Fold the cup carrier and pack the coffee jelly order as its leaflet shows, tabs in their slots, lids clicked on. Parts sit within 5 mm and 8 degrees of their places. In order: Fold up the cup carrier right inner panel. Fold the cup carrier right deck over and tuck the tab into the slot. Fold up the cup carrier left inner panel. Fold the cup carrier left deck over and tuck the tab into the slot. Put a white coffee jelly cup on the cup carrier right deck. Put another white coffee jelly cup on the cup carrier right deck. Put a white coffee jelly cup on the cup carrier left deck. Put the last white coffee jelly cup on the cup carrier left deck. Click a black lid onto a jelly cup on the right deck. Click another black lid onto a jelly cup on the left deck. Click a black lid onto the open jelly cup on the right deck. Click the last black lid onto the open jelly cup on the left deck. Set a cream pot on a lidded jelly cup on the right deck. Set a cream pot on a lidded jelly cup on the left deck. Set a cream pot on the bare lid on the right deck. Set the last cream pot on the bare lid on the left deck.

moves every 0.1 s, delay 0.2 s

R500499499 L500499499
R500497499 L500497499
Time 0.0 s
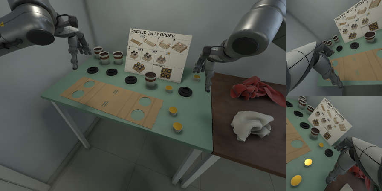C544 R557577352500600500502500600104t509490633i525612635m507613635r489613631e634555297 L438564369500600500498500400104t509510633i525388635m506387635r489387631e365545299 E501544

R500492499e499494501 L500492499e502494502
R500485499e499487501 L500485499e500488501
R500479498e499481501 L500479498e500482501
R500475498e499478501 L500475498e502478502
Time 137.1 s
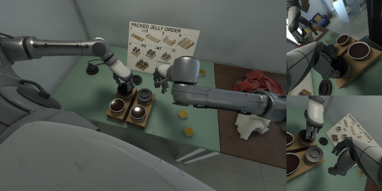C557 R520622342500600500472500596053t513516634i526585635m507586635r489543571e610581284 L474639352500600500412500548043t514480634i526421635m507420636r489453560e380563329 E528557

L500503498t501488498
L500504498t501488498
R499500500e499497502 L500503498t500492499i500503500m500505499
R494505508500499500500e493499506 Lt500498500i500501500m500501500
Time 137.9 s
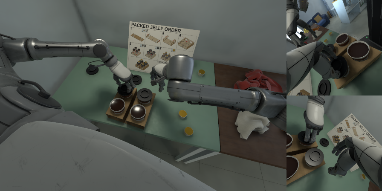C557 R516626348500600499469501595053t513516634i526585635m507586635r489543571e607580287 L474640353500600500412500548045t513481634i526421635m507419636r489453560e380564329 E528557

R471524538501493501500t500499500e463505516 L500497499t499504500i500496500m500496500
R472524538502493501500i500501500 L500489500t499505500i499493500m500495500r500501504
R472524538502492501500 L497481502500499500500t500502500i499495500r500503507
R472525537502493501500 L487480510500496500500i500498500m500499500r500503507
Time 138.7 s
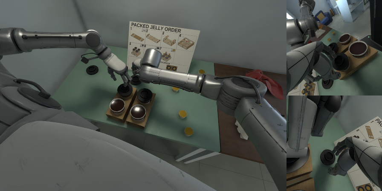C557 R491648380501600499450502587055t513515634i525586635m507586635r489543571e572582300 L467633359500600500409500541054t513485634i526414635m507414635r489456569e377556327 E528557

R495513508 L461511532500486500500r500500501
R499507502 L461512532501485501500m500499500
R501501499501500500500 L462513532501484501500
L462514533501484501500
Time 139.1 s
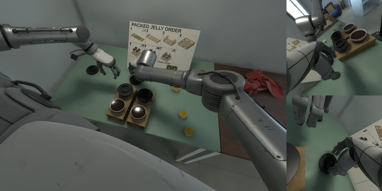C557 R487656387500600500448500585055t513515634i525586635m507586635r489543571e558579302 L448638376501600499402501519054t513485634i526414635m507414635r489456571e373552322 E528557

L462516532501484501500i500499500e501510501
L461516532501485501500e503513503
L461515532501485501500e504518504
L462515532500486501500e507521506
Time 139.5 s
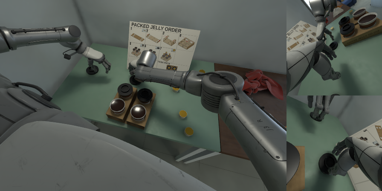C557 R487656387500600500448500585055t513515634i525586635m507586635r489543571e558579302 L433644389501600500400501498055t513485634i526414635m507413635r489456571e373554321 E528557

L463515531501487501500
L468513528501490501500
L473513523501492501500
L482511515501495501500
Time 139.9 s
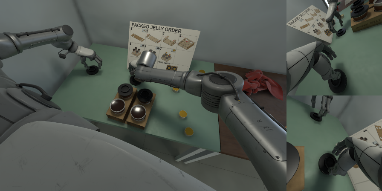C557 R487656387500600500448500585055t513515634i525586635m507586635r489543571e558580302 L415652405501600499403501476055t513485634i526413635m507413635r489456571e376564324 E528557

L491509508
L497504502501499501500
hold
hold
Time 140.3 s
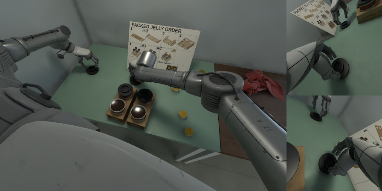C557 R487656387500600500448500585055t513515634i525586635m507586635r489543571e558579302 L409656409500600500404500471055t513485634i526413635m507413635r489456571e379569326 E528557

hold
R500502498
R501506498
R501509498
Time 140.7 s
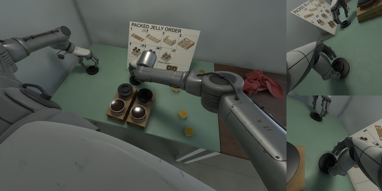C557 R487657387500600500448500585055t513515634i525586635m507586635r489543571e558580302 L409656409500600500404500471055t513485634i526413635m507413635r489456571e379569326 E528557

R501510498t500502500i500498500m500498500
R501509498t501505500i500495500m500494500
R501507498t501509500i500492500m500491500
Rt502511500i500490500m500490500
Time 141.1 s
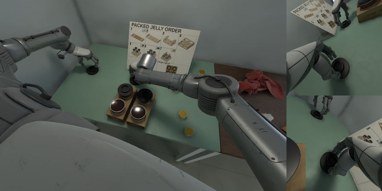C557 R487661387500600500448500585053t513516634i525585635m507586635r489543571e556582301 L409656409500600500404500471055t513485634i526413635m507413635r489456571e379569326 E528557

R500502497t500501500i500499500m500499500
R500503498t500504499i500500499m500499499r500500499
Rt500509498i500499499m500498498r500500497
Rt501511498i500497499m500496498
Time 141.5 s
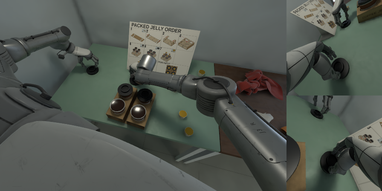C557 R487661388500600500448500585046t513519634i525580635m507581635r489543571e555583301 L409656410500600500404500471055t513485634i526413635m507413635r489456571e379569326 E528557

R500501497t500511499m500496499r500500497
R500493497t501512499i499495500m500495500r500500497
R500481497t500511499r500500497
R501466495t500511499i499494500m500493499r500500497e515479508
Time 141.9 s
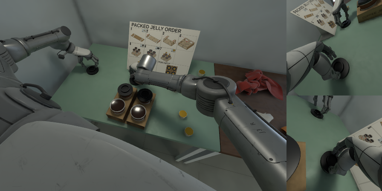C557 R487661387500600500448500585044t514520634i526580635m507581635r489544567e555582301 L409656410500600500404500471055t513485634i526413635m507413635r489456571e379569326 E528557

R502456492500501500500t500511498r500501497e519464511 L501498498500500500500
R503452485t500511498r500501497e523461510 L501498498
R503454478499501500500t500511498r500501497e526468505
R503460469499503500500t500510498r500501497e526477502
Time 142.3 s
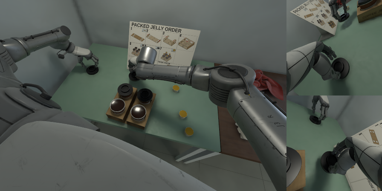C557 R487644384500600501449499586042t514521634i525579636m507580635r489544564e565570304 L409656409500600500404500471055t513485634i526413635m507413635r489456571e379569326 E528557

R503466462499504500500t500510498i500495499
R504476456499504500500t500510498r500501499
R505485451499505500500t500510499r500501499
R505493449499506500500t500510498
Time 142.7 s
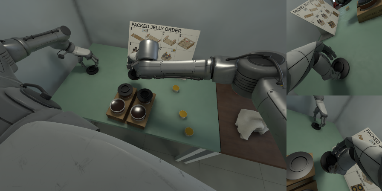C557 R488630372500600501452499588042t514521634i525579635m507579635r489545561e575563304 L409656409500600500404500471055t513485634i526413635m507413635r489456571e379569326 E528557

R505499448499506500500t500510498e516506494
R505503448498506500500t500510498
R505505448498506499500t500510498
R505507448499506499500t500510498
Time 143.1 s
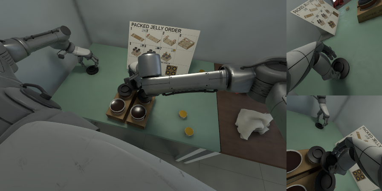C557 R490628348499600501462499592041t514521634i526578635m507579635r489546560e587566301 L409656410500600500404500471055t513485634i526413635m507413635r489456571e379569326 E528557

R504508449499506499500t500510498e503514495
R504508454499505499500t499510498e501513496
R503509460499503499500t499510499e500514496
R502511472499502499500t499510499e499512497
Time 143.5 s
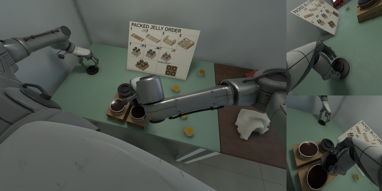C557 R492631329499600501469499595041t514522634i526578635m507579635r489546560e590572298 L409656410500600500404500471055t513485634i526413635m507413635r489456571e379570326 E528557

R501511483t499510499
R501507491t499510498
R501502496499500500500t499510498
Rt499511498
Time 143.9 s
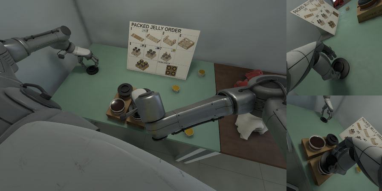C557 R493635319500600501472499596042t514521634i526578635m507579635r489546560e590578297 L409656410500600500404500471055t513485634i526413635m507413635r489456571e379570326 E528557

Rt500511498
Rt500512498i499496499
R501502498t500512498 L500501499
R501505498t500512498 L500505499
R501507499t500512498 L500508499
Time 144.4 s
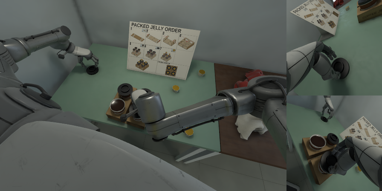C557 R493636319500600500471500596043t514520634i526579635m507580635r489546560e590578296 L409656410500600500404500471055t513485634i526413635m507413635r489456571e379570326 E528557

R501508499t500512498 L501510499t500498500i500502500m500502500
R501507499t500512498 L501509499t501495500i500505500m500506500
R500506499t500512498 L500506498t501492500i500509500m500509500
R500505498t500512498 L500503498t502489500i500511500m500510500
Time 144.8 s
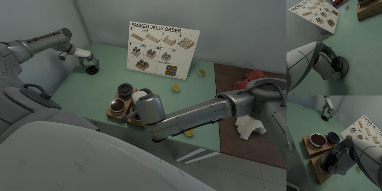C557 R493639319500600500472500596044t514520634i526579635m507580635r489546560e590580295 L409660410500600500404500471053t513484634i526414635m507414635r489456571e381573327 E528557

R500507498t500512498 L500501498t500499500i500501500m500501500
R500510498t499512498 Lt500495499i499500499m500502499r500500499
R501513498t501512498 Lt501490498i499501499m500503498r500500497
R501514498t501512498 L500502499t501488498i499504499m500504498
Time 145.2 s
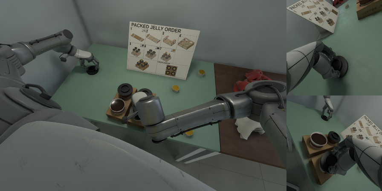C557 R493641319500600500471500596044t514520634i525579635m507580635r489546560e589581296 L409661411500600500404500471044t513481635i526421636m507420636r489456571e381574328 E528557

R501514498t501513499 Lt500489499m500505499r500500497
R501511498t501513499m500495499e499504499 L501498499t501488498i500506499m500506499r500500497
R501508498t501513499e499501500 L501494499t500488498r500500497
R501503498t501513499e499501500 L500489499t500489498m499507498r500499497
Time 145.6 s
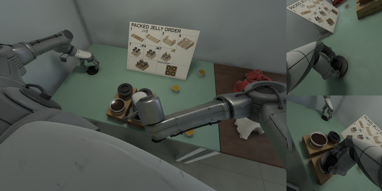C557 R493641320500600500471500596044t513519633i525579635m507580635r489546560e590582296 L409662411500600500404500471044t514479634i525420635m507419635r489456568e381575328 E528557

R501497497t501513498e500499501 L500485499t500489498r500499497
R501494497t501513498e500496502 L500486498t500489498r500499497
R501492498t501512498 L500489498t500489498m500506499r500499497
R500493499t501511498m500493498 L501493498t500489498
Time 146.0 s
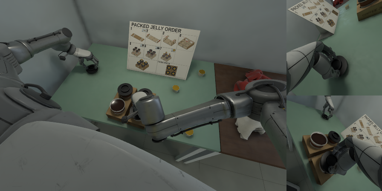C557 R493640319500600499471501596044t514520634i525579635m507580635r489546560e590580295 L409658410500600500404500471042t514478634i526420635m507420635r489455564e380571327 E528557

R500496499t501511498 Lt500490498r500499498
Rt501511498 Lt500490498r500499499
Rt501512498 Lt500490499
Rt501512498 Lt500490499
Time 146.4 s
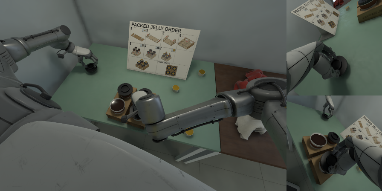C557 R493638319500600500471500596044t514520634i525580635m507580635r489546560e590579296 L409655410500600500404500471041t514478634i526421635m507420635r489454561e379569326 E528557

Rt501512498 Lt499490499
R501500498t501512498 L503495495500501500500t499490498
R501502498t501512498 L507490488500503500500t499490498e496490498
R500503498t501512498 L514485479500505500500t499490498e491482494
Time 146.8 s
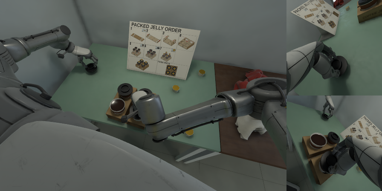C557 R493638319500600500471500596044t514520634i525580635m507580635r489546560e590579296 L409655410500600500404500471041t514478634i526421635m507420635r489454560e379569326 E528557

R500503498t501512498 L521483469500508500500t499490498
R501502498t500506499i500497499m500497499 L525483462500511500500t499490498
Rt500501500i500500501m500499500 L527483459500513500500t499490498
Rt500499500i500501500m500501500 L528483458500515499500t499490498
